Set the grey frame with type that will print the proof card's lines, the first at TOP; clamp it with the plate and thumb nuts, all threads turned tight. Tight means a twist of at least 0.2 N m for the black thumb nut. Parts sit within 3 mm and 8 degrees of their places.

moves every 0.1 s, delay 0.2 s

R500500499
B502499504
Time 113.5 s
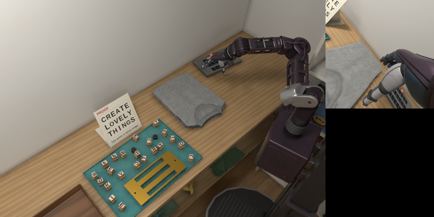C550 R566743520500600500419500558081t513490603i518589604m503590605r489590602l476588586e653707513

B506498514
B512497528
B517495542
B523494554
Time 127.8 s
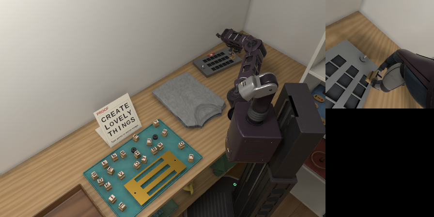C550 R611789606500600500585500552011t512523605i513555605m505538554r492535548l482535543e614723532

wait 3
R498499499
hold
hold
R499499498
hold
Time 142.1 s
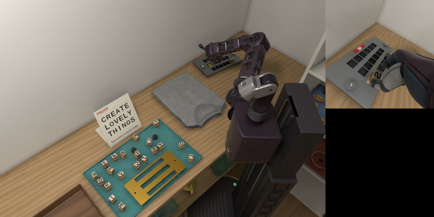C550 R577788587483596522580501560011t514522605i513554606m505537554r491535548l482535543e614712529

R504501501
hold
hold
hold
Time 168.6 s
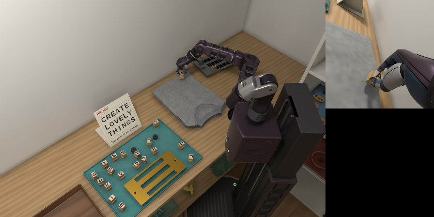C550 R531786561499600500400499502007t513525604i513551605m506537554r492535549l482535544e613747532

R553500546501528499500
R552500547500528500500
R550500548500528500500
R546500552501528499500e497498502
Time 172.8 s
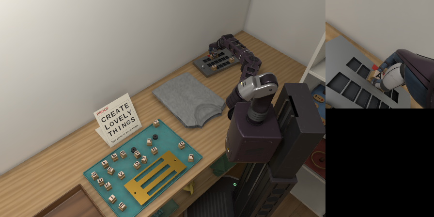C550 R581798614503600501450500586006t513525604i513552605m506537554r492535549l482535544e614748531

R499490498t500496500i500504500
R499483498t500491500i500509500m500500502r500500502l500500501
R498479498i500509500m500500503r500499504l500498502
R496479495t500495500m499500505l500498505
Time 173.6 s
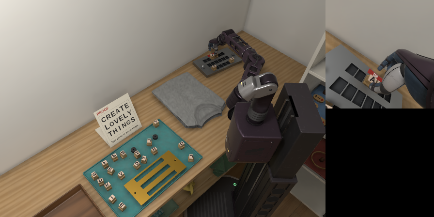C550 R579789612503600502449500586021t512516604i513563605m505537560r492534553l482533548e617744531

R462501446499491500500e518504489
R457501441499490500500l501500501
R453501442499490501500
R450501446499490501500
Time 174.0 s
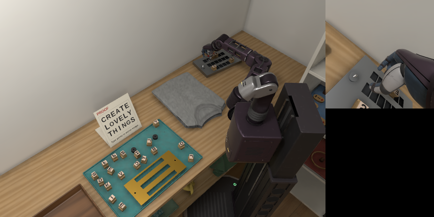C550 R567789595503600502441500581022t512516604i513563605m505537562r492534555l482533549e624744526

R447501448499490501500e487499508
R445501449499490500500r500499500e481501511
R445500449499489500500e476500513
R448500448499489500500e472497514
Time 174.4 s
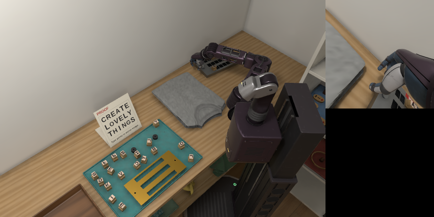C550 R548789575502600502431500572022t512516604i513563605m505537562r492534555l482533550e624744527

R450499446499489501500e469495514
R454499443499490501500e468495513
R457499441499490501500e466495512
R461500438499490500500e462495511
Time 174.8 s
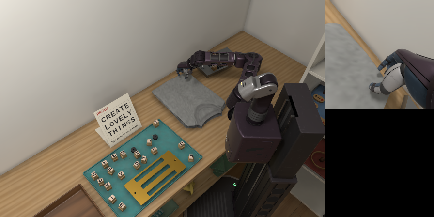C550 R528789555502600502421500562022t512516604i513563605m505537562r492533555l483533550e614743532

R465500436499489500500
R468499435499490500500
R470500433499490501500
R472500432500490501500
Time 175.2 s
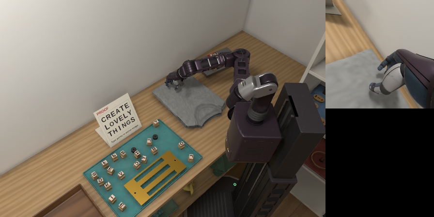C550 R513789532501600501414501551022t512516604i513563605m505537562r492533555l483533550e600741536

R474500432500491500500
R475499432500492500500
R476499432499492500500
R477499431499492500500e431487479
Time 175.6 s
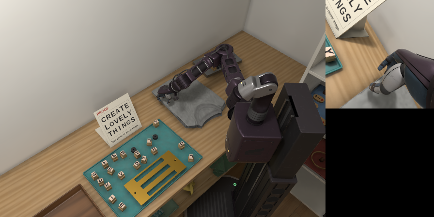C550 R502790506501600501408500540022t512516604i513563605m505537562r492533555l483533550e579735538

R478500431499493500500e430487471
R478499431500494501500e430478462
R478499430500495501500e432473453
R480499429500496500500e436469443
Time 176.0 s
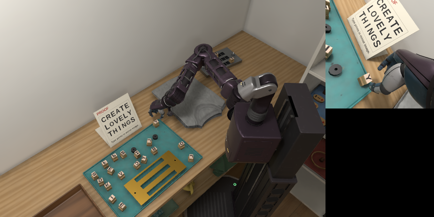C550 R492790480501600501405500531022t512516604i513563605m505537562r492533555l483533550e552730531

R482500430499496500500e445470436
R484501430e453475431
R485503431500497501500e461482430
R489508440e471494441
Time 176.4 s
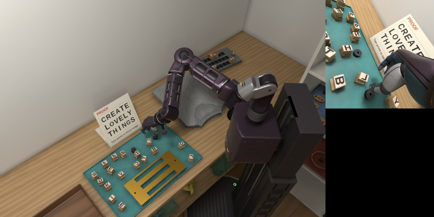C550 R484790453500600500403500525022t512516604i513563605m505537562r492533555l483533550e526719510

R492511453e480500451
R496512469e488500466
R498509481e493499477
R500505491e497499489
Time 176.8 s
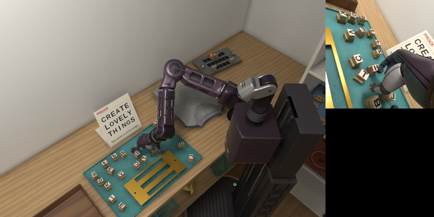C550 R480793433500600501403500523022t512516604i513563605m505537562r492533555l483533550e513715486

hold
hold
hold
R501499499
hold
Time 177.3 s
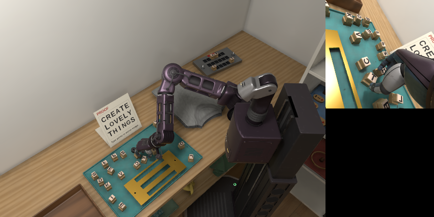C550 R479795428500600500403500523022t512516604i513563605m505537562r492533555l483533550e511715480

R502499499
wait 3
R500506499t500505500i499496500
R500512499
R500514499i500496500
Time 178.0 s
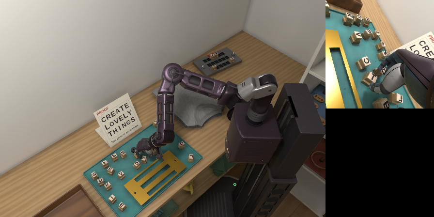C550 R479795428500600500403500523022t512516604i513563605m505537562r492533555l483533550e512715480

R500511498t500504500i500495500
hold
R501502499499500500500t500503500i500496500
Rt500504500i500495500
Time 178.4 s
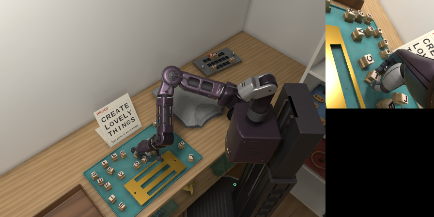C550 R479799428500600500403500523015t513520604i513559605m505537562r492533555l483533550e511718479

hold
Rt500504500i500495500
R501499499t500501500i500498500
R501495499t500505498i501494498m500500499r500500499
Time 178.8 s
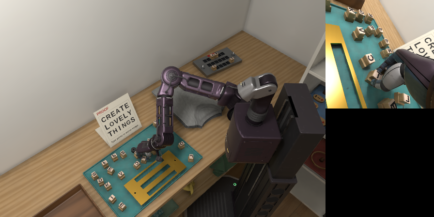C550 R479800428500600499403500523008t513525604i513553606m505537562r492533555l483533550e510719479

R501490499t500507498i501492497m500500497r500500497l500500498
R501483499t501509498
R501478499i501493498m500500497e505482502
R500475499m500500497r500500498l500500498
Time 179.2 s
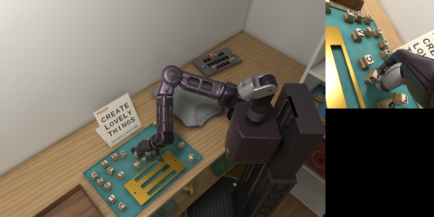C550 R479799428500600499403500523007t512525604i513552605m505537561r492533554l482533549e511718480

R500475499t501508498r500500498
R501483499
Ri501492498m500500498r499501498l500501498
hold
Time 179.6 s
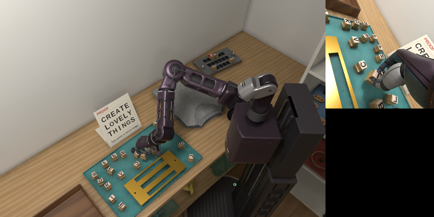C550 R479789428500600499403500523006t513526604i513552605m505537557r492533551l482533546e513711481

hold
hold
R501496504m500500499r500501499l500501499
R503492512
R505492525
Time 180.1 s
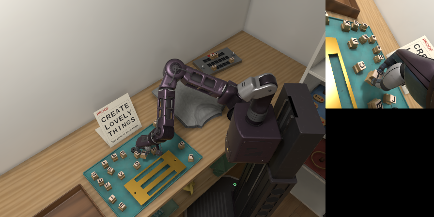C550 R479788428500600499403500523006t513526604i513552605m505537555r491534549l482534545e513710481

R508496538e515495535
R512499553500501499500e523496547
R516500565501502499500e532500557
R519499571501503500500e542503564
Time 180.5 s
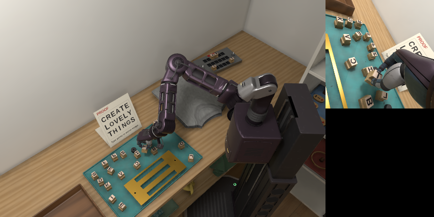C550 R481786437500600499403500523006t513526604i513552605m505537555r491535549l482535544e517709490

R521500571500504500500e550513566
R523500569500504500500e559525566
R524500569500505499500e568537562
R524500570501506499500e575543554
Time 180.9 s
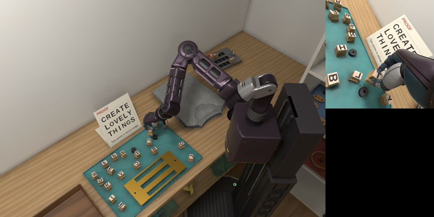C550 R487786463500600499404500526006t513526604i513552605m505537555r492535549l482535544e532710513

R524500570501507500500e579546542
R525500570501508500500e580545531
R526500569500509500500
R527500570501509500500
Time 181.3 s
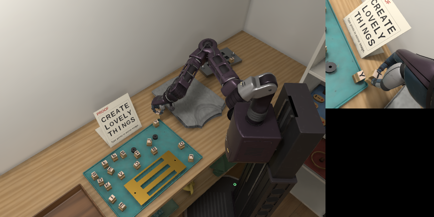C550 R497786490500600499406501533006t513526604i513552605m505537555r492535549l482535544e560725534

R526500569501509500500
R527500568501510500500
R529500567500511500500e550524491
R532500567500511500500e545521489
